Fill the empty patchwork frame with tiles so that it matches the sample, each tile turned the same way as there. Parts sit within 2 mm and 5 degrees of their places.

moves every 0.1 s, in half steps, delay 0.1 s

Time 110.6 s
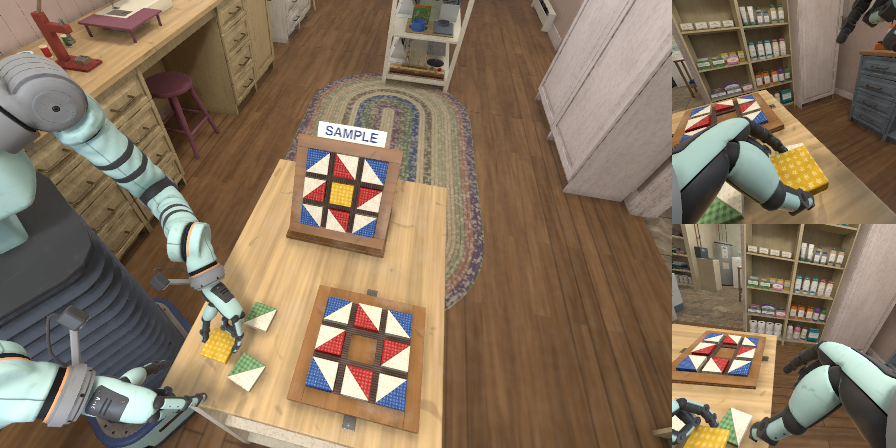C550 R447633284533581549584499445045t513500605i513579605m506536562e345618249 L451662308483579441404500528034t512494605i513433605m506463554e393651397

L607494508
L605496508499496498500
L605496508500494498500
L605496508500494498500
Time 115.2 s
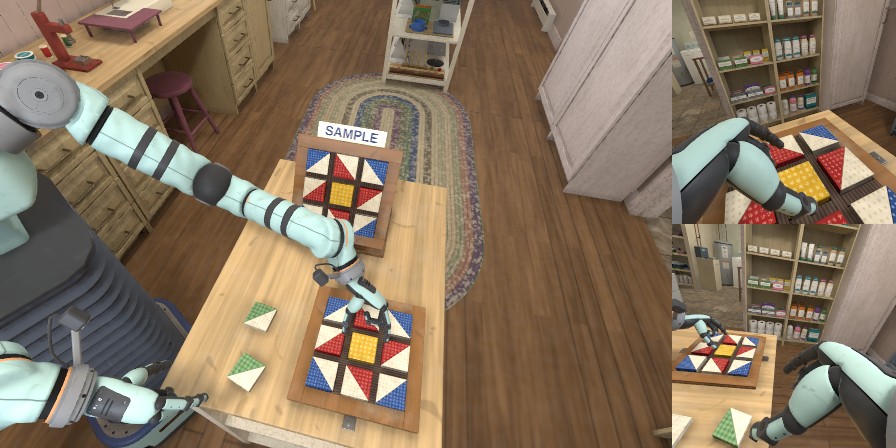C550 R447633284533581549584499445045t513500605i513579605m506536562e345618249 L517661315488579440402500520045t513499605i512419605m506464562e434629383

L448442576
L448446576t500503500i500499500
L449446574i500498500e469498575
L451448574t500503500i500498500
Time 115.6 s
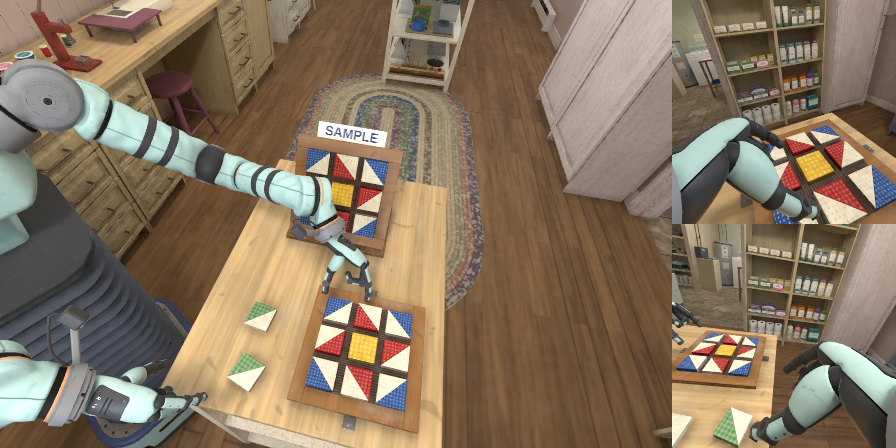C550 R447633284533581549584499445045t513500605i513579605m506536562e345618249 L507649332489579440402501519049t513502605i512419605m506464562e428631402

L451448572i500498500
L455452565t500502500
L465462551i500499500
L475474535t500501500
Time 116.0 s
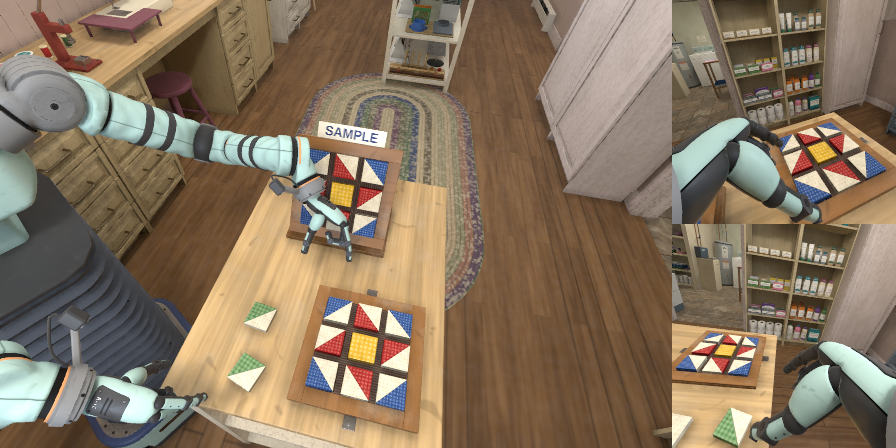C550 R447633284533581549584499445045t513500605i513579605m506536562e345618249 L497638347489579440402501519053t513506605i512416605m506464562e421628418

L485484517
L495492505500500500500
hold
hold
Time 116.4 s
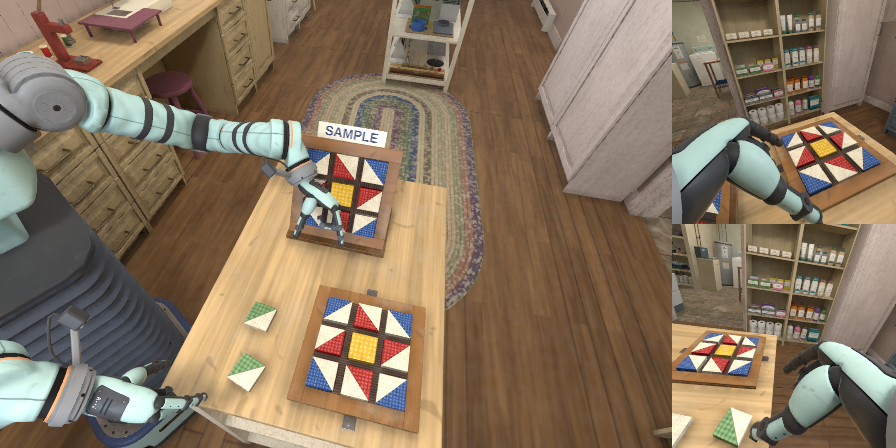C550 R447633284533581549584499445045t513500605i513579605m506536562e345618249 L494635352488579440402500520054t512507604i512415605m506464562e419626423

hold
hold
hold
hold
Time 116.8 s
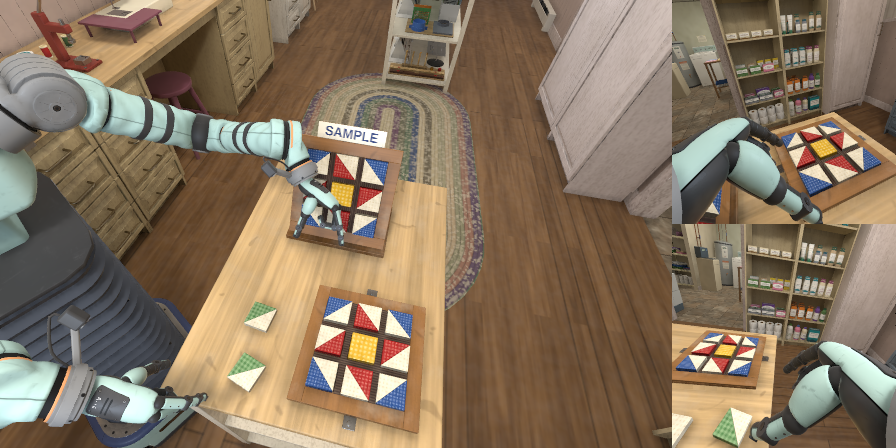C550 R447633284533581549584499445045t513500605i513579605m506536562e345618249 L494635352488579440402500520054t512507604i512415605m506464562e419626423

hold
hold
hold
hold
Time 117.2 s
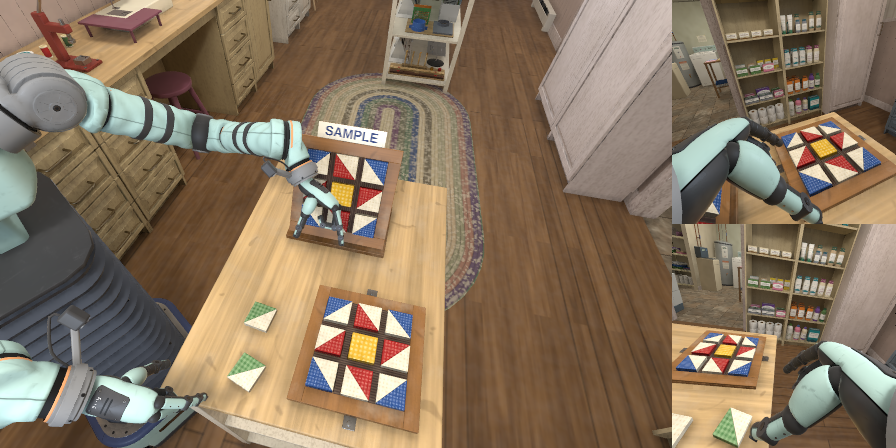C550 R447633284533581549584499445045t513500605i513579605m506536562e345618249 L494635352488579440402500520054t512507604i512415605m506464562e419626423

done
